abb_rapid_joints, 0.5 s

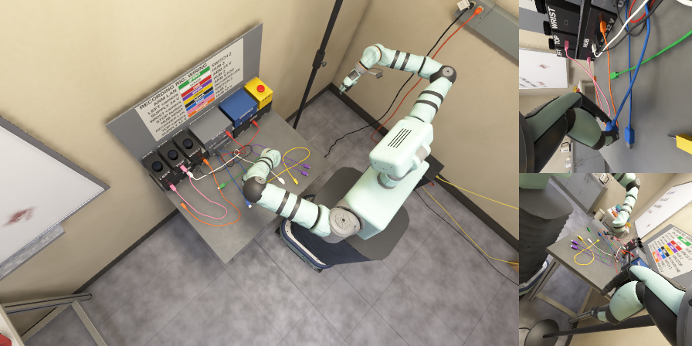R joints 74 106 -73 107 -61 74 91, 399 -369 236, 0 1 -100, 27 96 0, 13, tips 12 21 105, 13 57 105, 5 36 62. L joints 99 45 -116 103 116 -117 155, 431 266 70, -42 39 -82, -68 -73 0, 5, tips 13 -26 104, 13 -50 105, 5 -37 55. Torso joints 263. Base. Camera 198 557 1304, 19 -29 -94, -74 -67 6
T_ROB_R: MoveAbsJ [74.0,106.2,-72.8,106.9,-61.1,73.9,90.9], vmax, fine, tool0;
T_ROB_R: g_MoveTo 12.8;
T_ROB_R: Set_thumb [12.1,21.4,104.6];
T_ROB_R: Set_index [12.8,57.2,105.4];
T_ROB_R: Set_middle [5.4,36.3,62.4];
T_ROB_L: MoveAbsJ [98.7,44.5,-116.4,103.3,115.6,-117.4,154.6], vmax, fine, tool0;
T_ROB_L: g_MoveTo 4.9;
T_ROB_L: Set_thumb [12.9,-26.0,104.1];
T_ROB_L: Set_index [13.5,-50.0,105.4];
T_ROB_L: Set_middle [5.0,-37.0,55.0];
Set_torso [263.3];
Set_base [0.0,0.0,0.0];

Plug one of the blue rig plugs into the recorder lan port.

T_ROB_R: g_MoveTo 13.0;
T_ROB_R: Set_thumb [12.2,21.1,104.7];
T_ROB_R: Set_index [12.7,57.7,105.4];
T_ROB_R: Set_middle [5.4,36.6,62.2];
T_ROB_L: MoveAbsJ [93.8,52.2,-110.2,114.5,82.0,-110.9,127.7], vmax, fine, tool0;
T_ROB_L: g_MoveTo 0.0;
T_ROB_L: Set_thumb [14.8,-42.8,98.5];
T_ROB_L: Set_index [16.2,-34.4,99.4];
T_ROB_L: Set_middle [5.0,-38.1,52.2];
